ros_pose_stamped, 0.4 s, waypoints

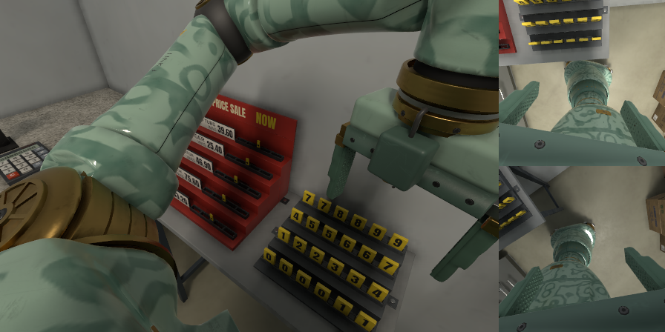R 313 -153 427, 0 0 -100, 0 -100 0, 110. L 325 126 352, 0 0 -100, 0 -100 0, 110. Base. Head 56 38. Camera 120 71 552, 44 65 -62, 82 -57 0
right_pose: {position: {x: 0.3129, y: -0.1532, z: 0.4269}, orientation: {x: -1.000, y: 0.000, z: 0.001, w: 0.000}}
right_gripper: {position: 0.1100}
left_pose: {position: {x: 0.3251, y: 0.1259, z: 0.3517}, orientation: {x: -1.000, y: -0.001, z: 0.000, w: 0.000}}
left_gripper: {position: 0.1100}
base: {forward: 0.0000, left: 0.0000, turn_left: 0.000}
head: {pan: 0.969, tilt: 0.671}

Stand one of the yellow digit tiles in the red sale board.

right_pose: {position: {x: 0.3127, y: -0.1530, z: 0.4266}, orientation: {x: -1.000, y: 0.000, z: 0.001, w: 0.000}}
left_pose: {position: {x: 0.3258, y: 0.1274, z: 0.3500}, orientation: {x: -1.000, y: -0.009, z: 0.001, w: 0.000}}
base: {forward: 0.0000, left: -0.0001, turn_left: 0.000}
head: {pan: 0.977, tilt: 0.669}
